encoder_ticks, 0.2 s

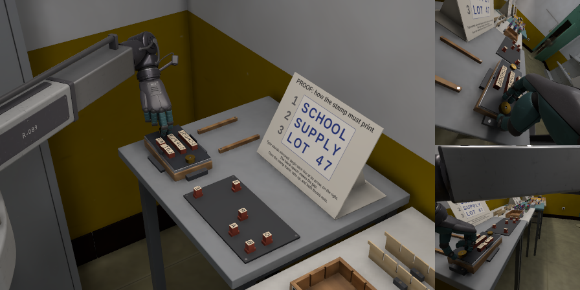R joints -41 85 236 -27 -111 131, 597 356 53, 0 1 -100, -8 -100 -1, 32, tips 15 24 122, 24 71 123, 6 71 122, -8 30 74, -17 31 64. Torso joints 693. Base. Camera 175 -1033 963, 32 76 -56, 91 -41 -4
1586,3019,236,1746,786,3544,32,15,24,122,24,71,123,6,71,122,-8,30,74,-17,31,64,693,0,0,2048

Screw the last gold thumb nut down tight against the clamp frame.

1586,3019,236,1746,787,3544,32,15,24,122,24,71,123,6,72,122,-9,32,78,-17,32,70,693,0,0,2048
